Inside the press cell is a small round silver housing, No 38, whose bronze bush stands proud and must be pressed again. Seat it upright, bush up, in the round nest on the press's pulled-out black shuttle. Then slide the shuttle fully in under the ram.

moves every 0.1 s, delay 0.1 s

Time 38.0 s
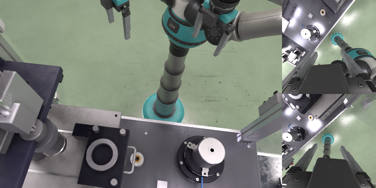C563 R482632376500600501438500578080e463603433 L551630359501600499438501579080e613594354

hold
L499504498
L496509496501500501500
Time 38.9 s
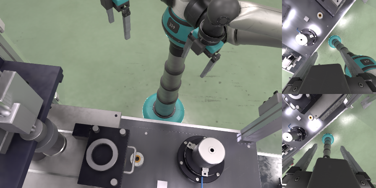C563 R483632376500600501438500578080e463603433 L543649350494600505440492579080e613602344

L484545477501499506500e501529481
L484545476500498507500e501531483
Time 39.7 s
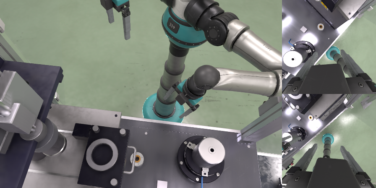C563 R483632376500600501438500578080e463603433 L531687330473596503438480576080e614632330

L489544475492496508500
L489546475491496508500
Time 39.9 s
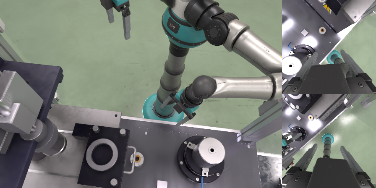C563 R482632376500600501438500578080e463603433 L528696326468595498437480575080e614633330

L489548475490496507500
L489548476489496507500
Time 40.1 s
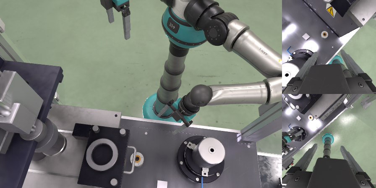C563 R482632376500600501438500578080e463603433 L525706321462592491436481574080e614636330

L488549478489497506500
L487549480489499505500
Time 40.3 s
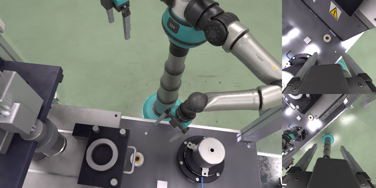C563 R483632376500600501438500578080e463603433 L523717316458589483435483574080e613643328

L486548482489500504500
L485549484490502503500
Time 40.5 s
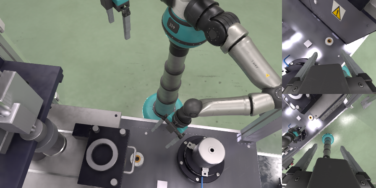C563 R483632376500600501438500578080e463603433 L519727312455586477436487576080e612654329

L484548485491503503500
L483548487491504502500
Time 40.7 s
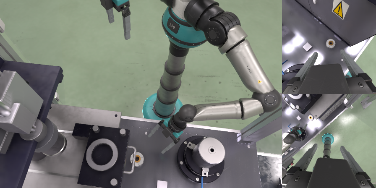C563 R483632376500600501438500578080e463603433 L515738309452583472438490578080e610666330

L483547489492505501500
L484541490493505500500
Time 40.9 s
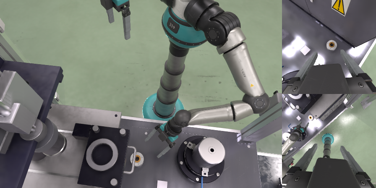C563 R483632376500600501438500578080e463603433 L511748307449580469441494581080e606676333

L487534492495504500500
L491525494497503500500
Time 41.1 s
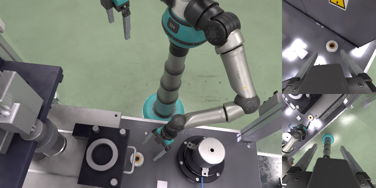C563 R482632376500600501438500578080e463603433 L507756305448579467444498583080e602683335

L494515496498502500500
L497506498
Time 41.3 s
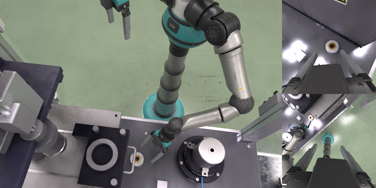C563 R482632376500600501438500578080e463603433 L505761304447578467446499584080e599687337

L500502499499500500500
hold
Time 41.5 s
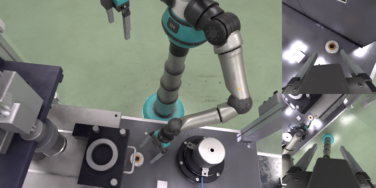C563 R482632376500600501438500578080e463603433 L505762303447578467447500585080e598688337

hold
L495505500
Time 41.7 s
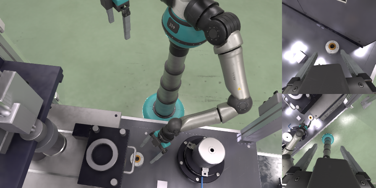C563 R483632376500600501438500578080e463603433 L505762303447578466447500585080e598689337

L489512501
L483520500
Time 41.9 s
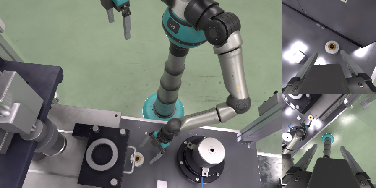C563 R483632376500600501438500578080e463603433 L504763303447578466446500584080e597689338

L479527498
L480528495
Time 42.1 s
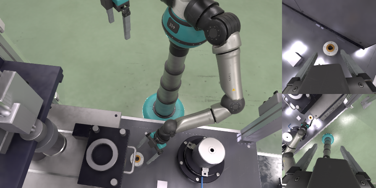C563 R483632376500600501438500578080e463603433 L499768303447578466446500584080e593693339

L483526493
L488520493501500500500
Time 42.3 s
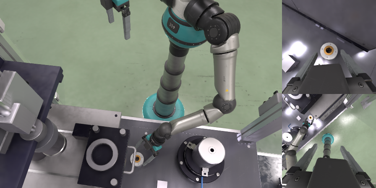C563 R482632376500600501438500578080e463603433 L495774301447578466447500585080e586696341

L492514495
L496507497
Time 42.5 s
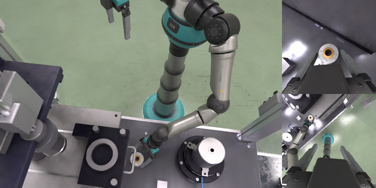C563 R482632376500600501438500578080e463603433 L492778300447578467447500585080e580698341

L498503499
hold
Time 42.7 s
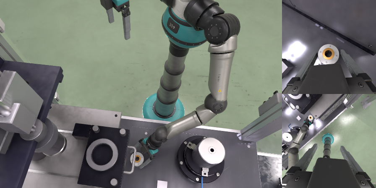C563 R482632376500600501438500578080e463603433 L492780299447578467447499584080e578698341

L500501500
L500501500500499500460
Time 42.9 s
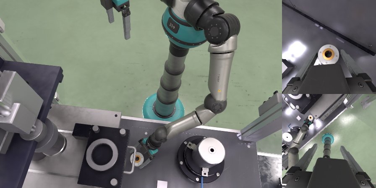C563 R482632376500600501438500578080e463603433 L492780299447578467447499585080e577698341

L500500500500499500460
L500500500500500499460
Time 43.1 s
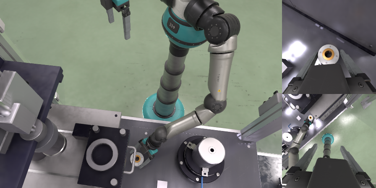C563 R482632376500600501438500578080e463603433 L491780299447578466446499584072e577699342

L500500501500500500460
L500500501500500500490
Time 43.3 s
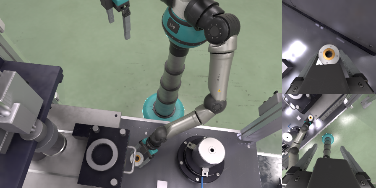C563 R483632376500600501438500578080e463603433 L492780299447578466446500584069e577699342

L500500500500500500490
L500500500500500500490
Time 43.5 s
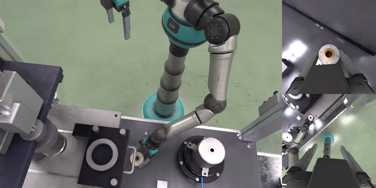C563 R483632376500600501438500578080e463603433 L492780299447578466446500584069e577699342

hold
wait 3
L502493500
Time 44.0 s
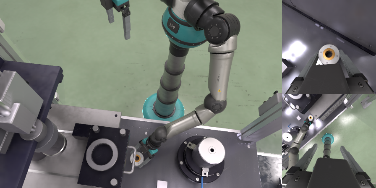C563 R482632376500600501438500578080e463603433 L492780299447578466446500584069e577699342

L505486500499501499500
L507474499499501500500
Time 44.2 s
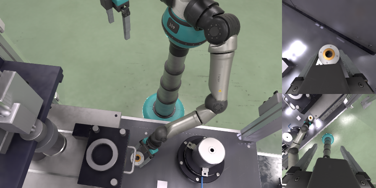C563 R482632376500600501438500578080e463603433 L492778299447578466446500584069e578698341

L510465499
L512455499500499501500e528482489
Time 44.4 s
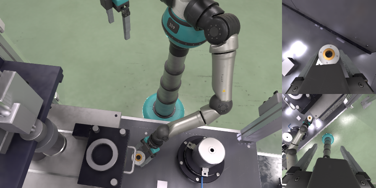C563 R482632376500600501438500578080e463603433 L494773299448578466447501584069e582696340

L513450499
L514448499500499501500
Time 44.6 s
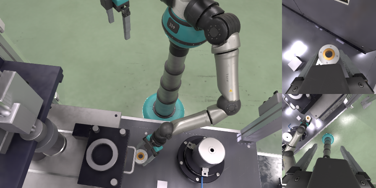C563 R482632376500600501438500578080e463603433 L497763300448578466446500584069e588692337

L514447499500498501500
L512447500499498501500
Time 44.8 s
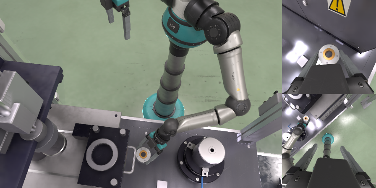C563 R482632376500600501438500578080e463603433 L501752300448578466445500584069e594687335

L511447500499498500500
L510446500500497500500
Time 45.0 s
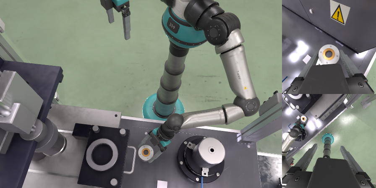C563 R483632376500600501438500578080e463603433 L504741300448578464444501583069e599680332

L509445499500496501500
L508445499500496501500
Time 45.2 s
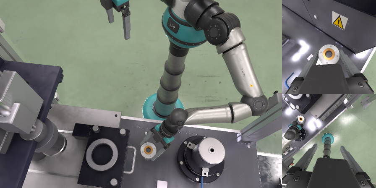C563 R482632376500600501438500578080e463603433 L506730300450578463442500581069e602673330

L506445499500496501500
L503445499500495501500
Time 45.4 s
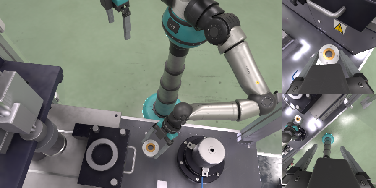C563 R483632376500600501438500578080e463603433 L508718300451578462439500579069e605666328

L501444498500494501500
L498445498500493501500
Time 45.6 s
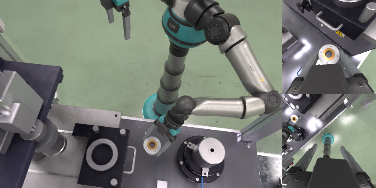C563 R483632376500600501438500578080e463603433 L509707300452578460436500577069e606661327

L494445497500492500500
L487448496500492500500
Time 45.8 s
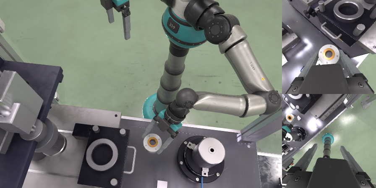C563 R483632376500600501438500578080e463603433 L509695299455578457432500573069e604659325

L480452495500492501500
L471459493500491501500
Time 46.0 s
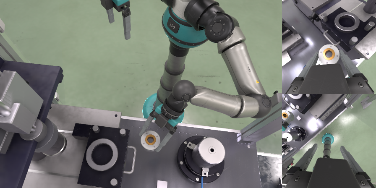C563 R483632376500600501438500578080e463603433 L506685298457578455428501569069e597661323

L462466491500491500500
L455477490500493500500e440492495
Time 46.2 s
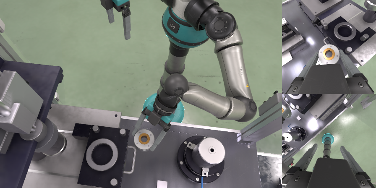C563 R483632376500600501438500578080e463603433 L499676296460578452423501564069e585663320

L451488489500494501500e447490500
L451497487500496501500e455486502
